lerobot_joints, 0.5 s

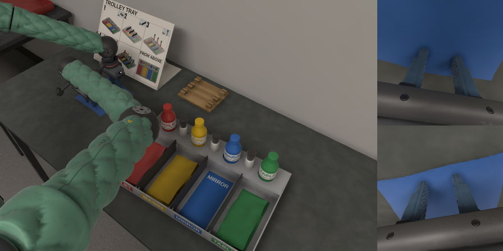R joints 63 -18 -94 61 54 -81 86, 667 448 15, 18 -1 -98, 5 100 0, 36. L joints 83 52 -114 85 87 -60 33, 807 441 14, 0 0 -100, 4 100 0, 36. Torso joints 795. Base. Camera 186 -473 922, 52 41 -75, 62 -79 0
{"right_j1.pos": 62.8, "right_j2.pos": -18.3, "right_j3.pos": -93.7, "right_j4.pos": 60.7, "right_j5.pos": 53.9, "right_j6.pos": -80.9, "right_j7.pos": 85.9, "right_grip.pos": 33, "left_j1.pos": 82.6, "left_j2.pos": 52.4, "left_j3.pos": -114.0, "left_j4.pos": 85.4, "left_j5.pos": 86.9, "left_j6.pos": -59.7, "left_j7.pos": 32.6, "left_grip.pos": 33, "t1.pos": 795.1, "forward.pos": 0.0, "left.pos": 0.0, "turn_left.pos": 0.0}

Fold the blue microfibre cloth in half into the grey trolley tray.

{"right_j1.pos": 62.7, "right_j2.pos": -18.2, "right_j3.pos": -93.7, "right_j4.pos": 60.6, "right_j5.pos": 53.9, "right_j6.pos": -80.7, "right_j7.pos": 85.8, "right_grip.pos": 28, "left_j1.pos": 82.5, "left_j2.pos": 52.4, "left_j3.pos": -114.0, "left_j4.pos": 85.4, "left_j5.pos": 86.9, "left_j6.pos": -59.6, "left_j7.pos": 32.7, "left_grip.pos": 28, "t1.pos": 794.8, "forward.pos": 0.0, "left.pos": -0.1, "turn_left.pos": 0.0}
